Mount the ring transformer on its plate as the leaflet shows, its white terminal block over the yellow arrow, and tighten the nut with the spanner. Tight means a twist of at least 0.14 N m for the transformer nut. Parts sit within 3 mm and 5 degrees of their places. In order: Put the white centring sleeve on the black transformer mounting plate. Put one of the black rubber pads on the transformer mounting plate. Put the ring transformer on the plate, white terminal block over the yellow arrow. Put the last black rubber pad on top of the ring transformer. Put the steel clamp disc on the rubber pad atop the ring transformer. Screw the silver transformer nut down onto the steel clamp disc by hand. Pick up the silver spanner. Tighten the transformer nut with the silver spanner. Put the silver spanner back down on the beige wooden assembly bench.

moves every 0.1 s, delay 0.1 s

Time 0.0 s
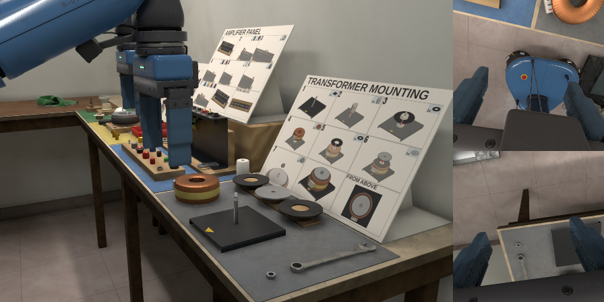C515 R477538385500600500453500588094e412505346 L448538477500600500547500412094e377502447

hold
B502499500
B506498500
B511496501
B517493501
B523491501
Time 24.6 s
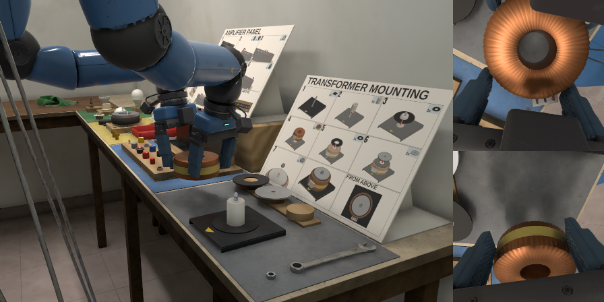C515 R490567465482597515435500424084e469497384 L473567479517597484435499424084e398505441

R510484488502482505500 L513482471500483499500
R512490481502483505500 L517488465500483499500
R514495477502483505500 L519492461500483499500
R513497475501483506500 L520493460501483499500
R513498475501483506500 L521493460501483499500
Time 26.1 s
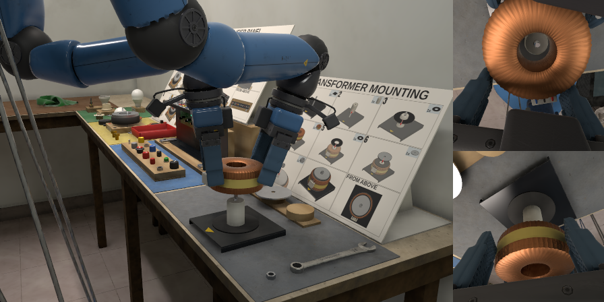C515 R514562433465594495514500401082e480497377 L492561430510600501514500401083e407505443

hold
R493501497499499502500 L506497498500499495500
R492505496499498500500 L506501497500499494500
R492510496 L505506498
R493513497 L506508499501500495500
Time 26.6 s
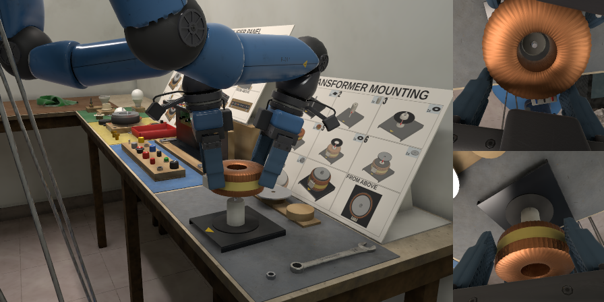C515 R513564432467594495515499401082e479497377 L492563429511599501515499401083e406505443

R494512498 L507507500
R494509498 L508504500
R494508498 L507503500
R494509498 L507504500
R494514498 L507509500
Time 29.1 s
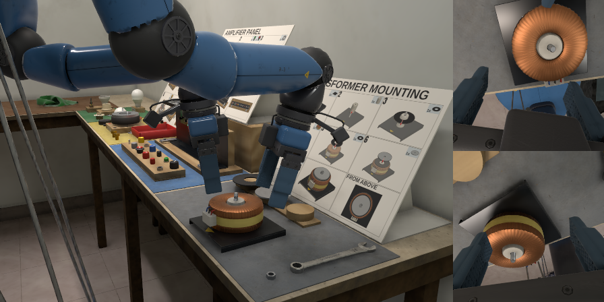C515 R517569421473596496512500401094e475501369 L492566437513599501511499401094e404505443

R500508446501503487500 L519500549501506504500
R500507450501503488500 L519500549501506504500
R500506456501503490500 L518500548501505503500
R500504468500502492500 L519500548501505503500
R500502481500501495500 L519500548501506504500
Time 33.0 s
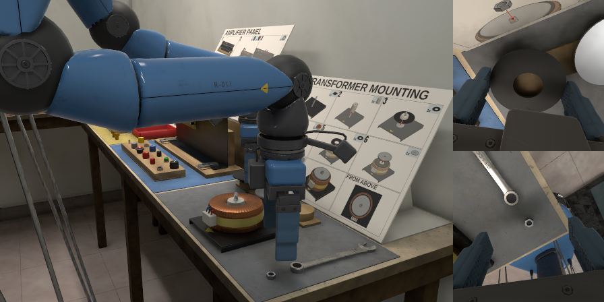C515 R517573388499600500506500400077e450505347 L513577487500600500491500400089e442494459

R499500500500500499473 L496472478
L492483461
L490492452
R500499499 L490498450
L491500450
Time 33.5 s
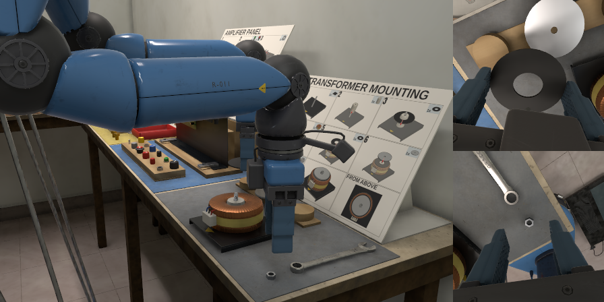C515 R517573388500600500506500400050e449505347 L510568470500600500491500400089e434499452

L491500450
L490500450
L490500450
R500500500 L491501454
L492500461
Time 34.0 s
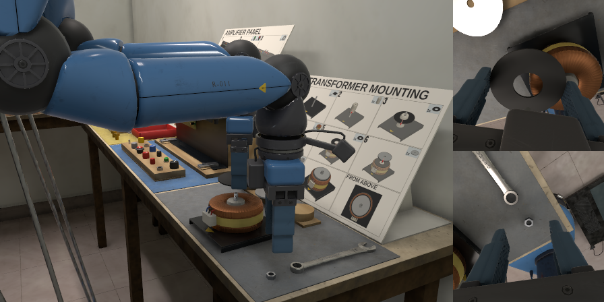C515 R517573388500600500506500400050e449505346 L505568442500600500491500400089e425502444

L494500472
L498500483
L499500493
L500500498
hold
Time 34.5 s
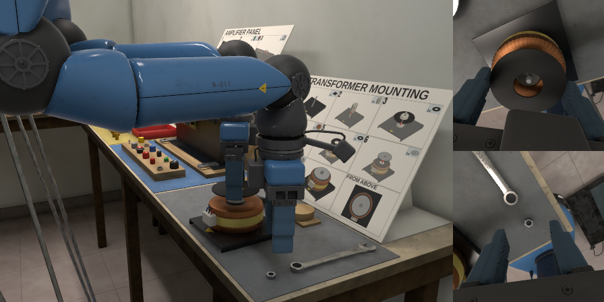C515 R517573388500600500506500400050e449505347 L502568431500600500491500400089e423503441

hold
L500499500
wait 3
L500504500
L500508500
L500510500
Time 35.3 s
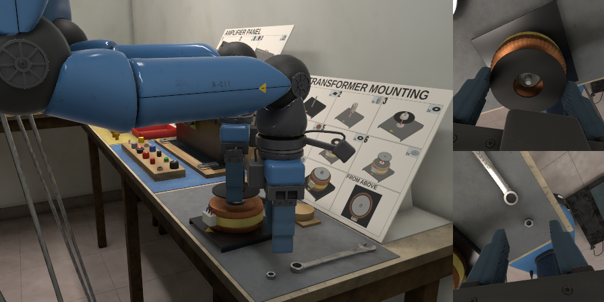C515 R517573388500600500506500400050e449505347 L502570431500600500491500400089e424503441

L500510500
L500508500
L500505500
L500502500
hold
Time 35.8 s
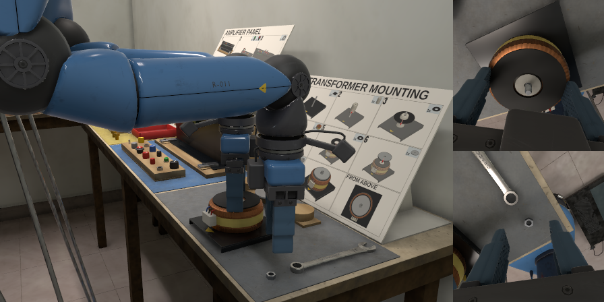C515 R517573388500600500506500400050e449505346 L503574431500600500491500400089e424502441

hold
L499500500500500500506
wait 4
L500500500
L500497500
L500491500
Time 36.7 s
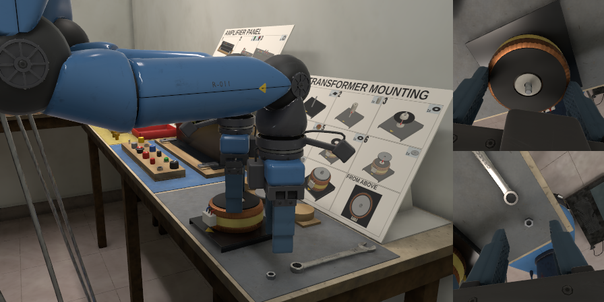C515 R517573388500600500506500400050e449505347 L502574431500600500491500400094e424502441

L503485504
L508480513
L514482524
L520492535
L525499543
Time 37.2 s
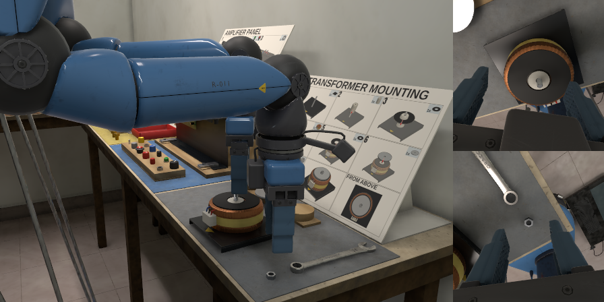C515 R517573388500600500506500400050e449505346 L506566437500600500491500400094e426502442

L526500545
L524499541
L521499537
L516499530
L511499519
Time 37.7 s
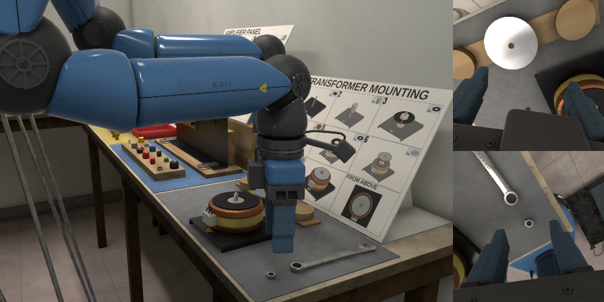C515 R517573388500600500506500400050e449505346 L520566461500600499491499400094e443495450

L506500510
hold
hold
L500499500
hold
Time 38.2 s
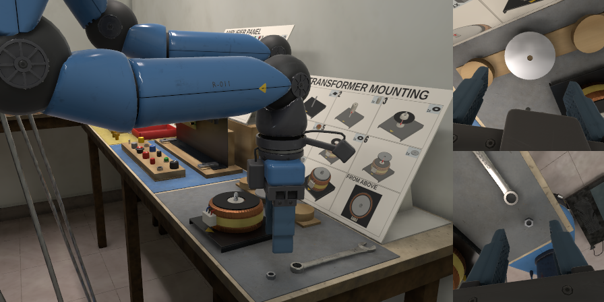C515 R517573388500600500506500400050e449505346 L522566465500600500491500400094e445494451

hold
hold
R499505500500504500480 L501506499
R497511500500509500500 L502514499
R495519500500515500500 L503523499
R494525500500520500500 L504529499
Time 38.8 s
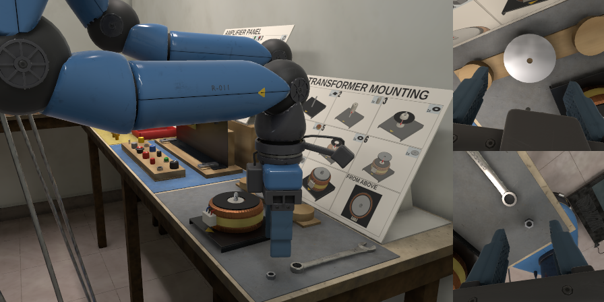C515 R517576388500600500499500400049e449505346 L523569465500600500491500400094e446493452

R495523501500515500500 L504526499
R497517501500508500500 L503520500
R499513500 L501515500
R500510499 L500510500
L500505500
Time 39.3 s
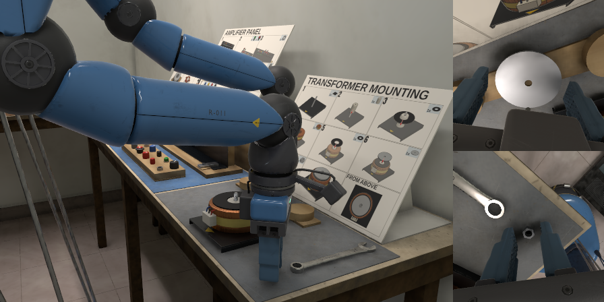C515 R515587389500600500477500403030e450505347 L525582465500600500491500400094e454488453

hold
R499500500
hold
hold
hold
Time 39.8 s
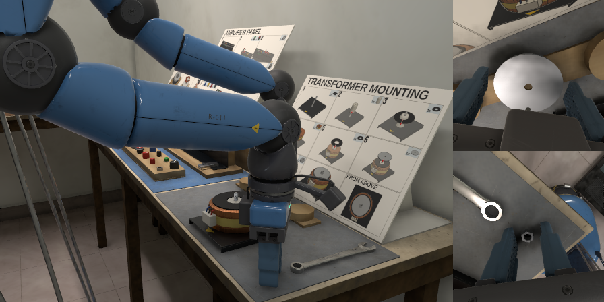C515 R514588388500600500477500403030e450505347 L525583465500600500491500400094e455488453

R500499500500500500480 L499500500500500500483
hold
R500500500
hold
hold
hold
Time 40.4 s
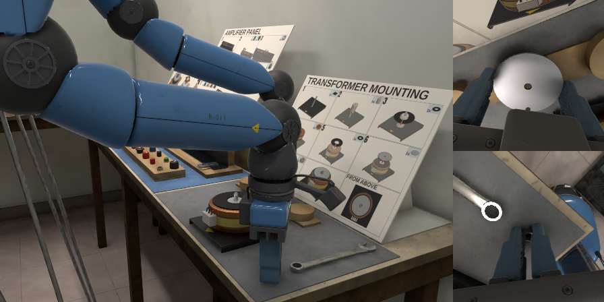C515 R514588388500600500477500403013e450505347 L524583465500600500491500400081e454488453

hold
R500500500500500500497
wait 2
R500495500 L501495500
R500488500 L500488500
R500478500 L499478499
R499468500 L497470496
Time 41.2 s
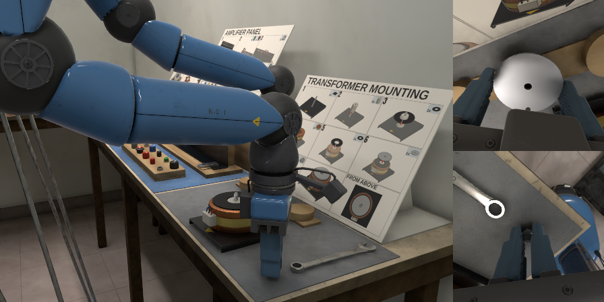C515 R515585388500600500477500403013e450505347 L524580465500600500491500400081e453489453

R499460500 L490472484
R499457500500499500500 L481480471
R500466499500492500500 L476490464
R500477498500483501500 L475498461500500500500
R501488497500477501500 L475501460
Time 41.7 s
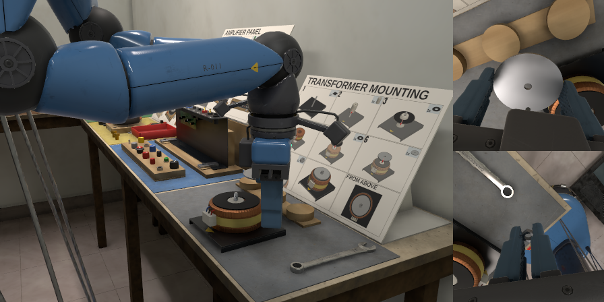C515 R514565388500600500485500401013e447505345 L516569452500600500491500400081e439497447

R501496498500476500500 L476500461
R500500499500482500500 L478500465
R500500499500489500500 L480500470
R500500499500495500500 L486500480
L492500488
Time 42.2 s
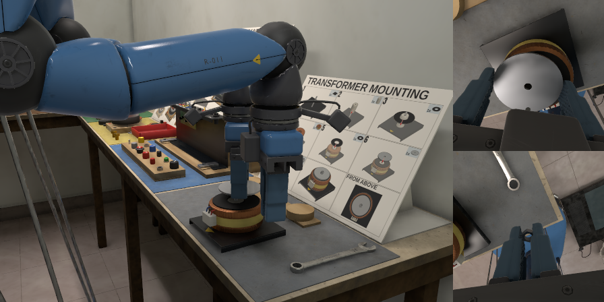C515 R515563387500600500518500402013e447505345 L504569433500600500491500400081e425502441

L497500494
hold
hold
hold
R500499500
hold
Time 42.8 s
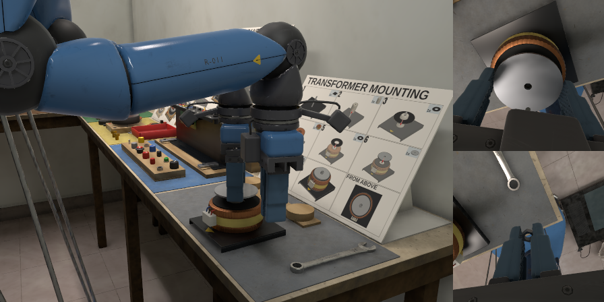C515 R515563387500600500519500402013e447505345 L503569431500600500491500400081e424503441

hold
R500500500 L499501500
L499503500
L499505500
L499506500
L500507500
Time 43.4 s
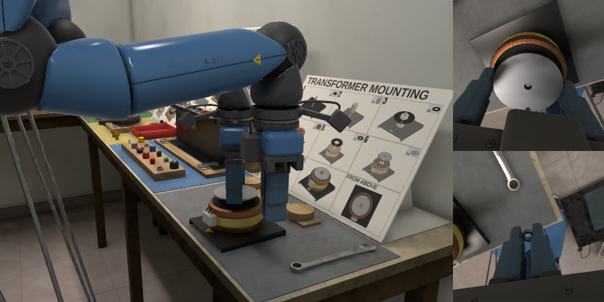C515 R515563387500600500519500402013e447505345 L502571431500600500491500400081e423503441

L500506500
L500503500
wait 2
L500501500500500500514
L500501500500500500509
hold
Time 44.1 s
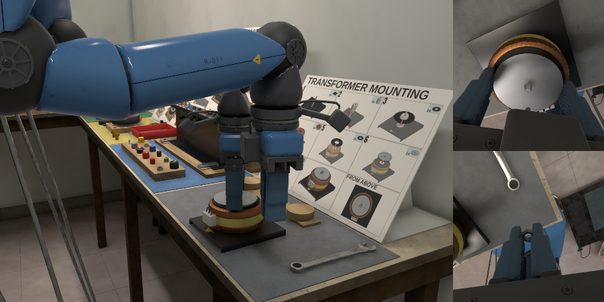C515 R515563387500600500519500402013e447505345 L502573431500600500491500400081e424502441

hold
hold
L499500500
L499497500
L500491499
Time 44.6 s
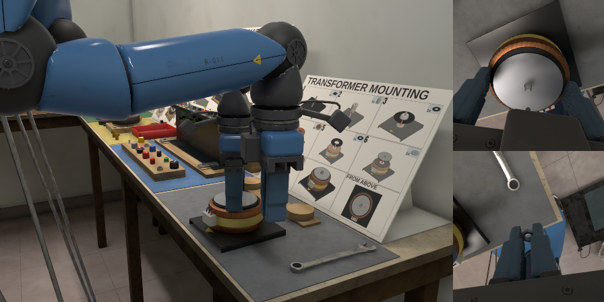C515 R515563387500600500519500402013e447505345 L502573431500600500491500400090e424503441

R499500503500498500500 L499483502
R498500508500496500500 L495475507
R495499517500493500500 L488477517
R491500528500488500500 L480488530
R489500538500484500500 L474496539
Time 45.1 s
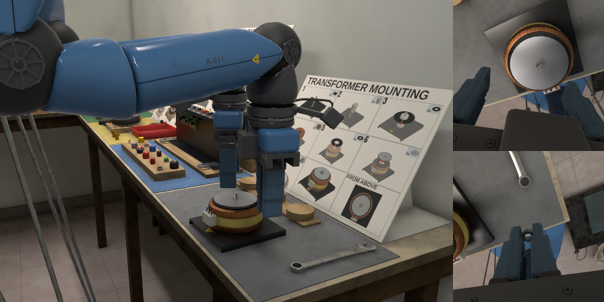C515 R513563393500600500527500404013e448505345 L499563436500600500491500400090e420503442

R488500545500482500500 L472500542
R487500548500481500500 L473501542
R486500548500480500500 L473500541
R487500544501481500500 L473500540
R489499540501483500500 L473500541
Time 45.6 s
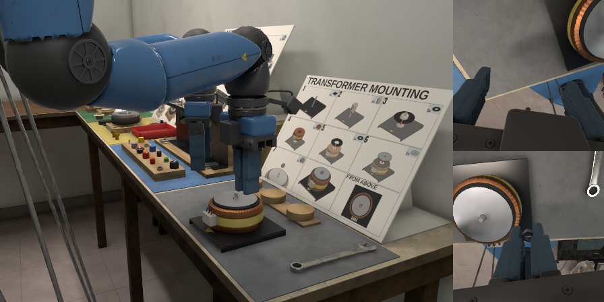C515 R506563420501600499562499422013e458505356 L482563461500600499491499400090e404505444

R491499532501486500500 L473500541
R494500521501491501500 L473500541
R496500511500496501500 L475500539
R499499504500498500500 L477501535
L482500527
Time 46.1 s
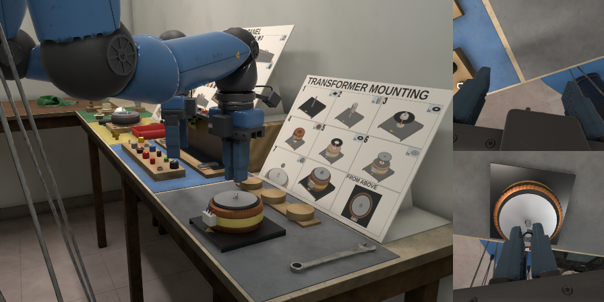C515 R503563431500600500574500432013e462504362 L468563483501600499491499400090e399505442

L489500518
L494500510
hold
hold
hold
R500504500
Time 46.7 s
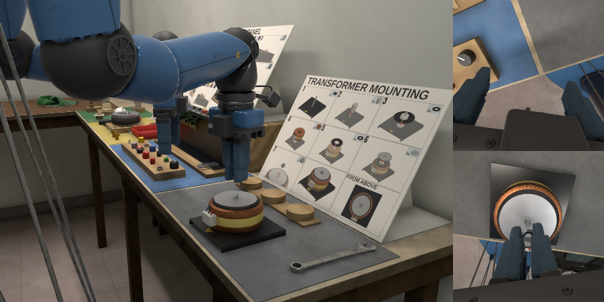C515 R503563431500600500574500432013e462504362 L464563488500600500491500400090e399505442

R499509500
R499511500
R499511499
R500509499
R500506500
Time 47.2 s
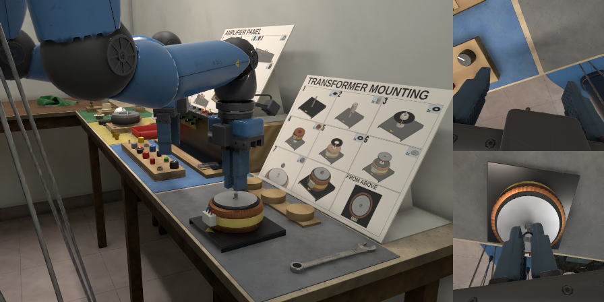C515 R502568430500600500574500432013e462504362 L464563488500600500491500400090e399505442

R500504500
R500504500
R500504500
R500504500
hold
